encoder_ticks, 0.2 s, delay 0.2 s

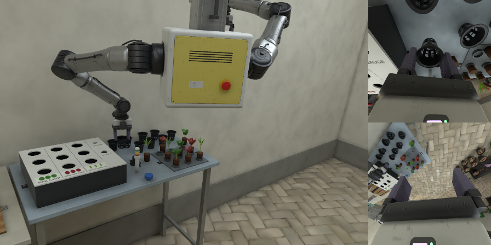R joints 131 37 -112 83 121 -98 41, 545 -248 654, 0 0 -100, 0 -100 0, 94. L joints 76 56 -124 115 59 -54 82, 367 299 117, 0 0 -100, 18 -98 0, 54. Torso joints 508. Base. Camera -1066 306 706, 92 -22 -33, -20 -98 7
3537,2472,769,2988,3422,929,2516,94,2917,2686,633,3352,2718,1436,2976,54,508,0,0,2048

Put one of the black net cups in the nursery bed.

3537,2473,769,2989,3422,930,2516,94,2976,2879,658,3436,2771,1384,2815,53,509,0,0,2048
